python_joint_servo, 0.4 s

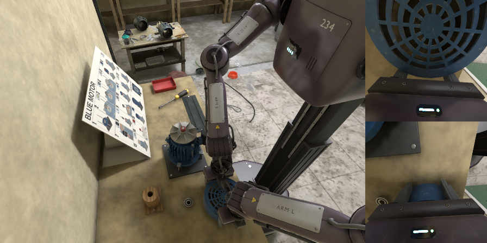R joints 61 -11 -118 58 -57 -13 73, 364 88 25, -1 -1 -100, -100 0 1, 71. L joints 69 44 -125 93 -41 -18 46, 363 247 25, 0 1 -100, -100 -1 0, 71. Torso joints 912. Base. Camera 564 397 821, -13 -65 -75, -97 24 -3
right.servo_j([1.072, -0.195, -2.068, 1.020, -0.998, -0.226, 1.270])
right.gripper.move(0.071)
left.servo_j([1.198, 0.774, -2.174, 1.620, -0.713, -0.310, 0.801])
left.gripper.move(0.071)
torso.move(0.912)
base.move(0.000, 0.000, 0.000)

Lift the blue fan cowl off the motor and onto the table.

right.servo_j([1.034, -0.227, -2.050, 0.946, -0.997, -0.238, 1.238])
right.gripper.move(0.070)
left.servo_j([1.155, 0.752, -2.135, 1.588, -0.716, -0.316, 0.784])
left.gripper.move(0.070)
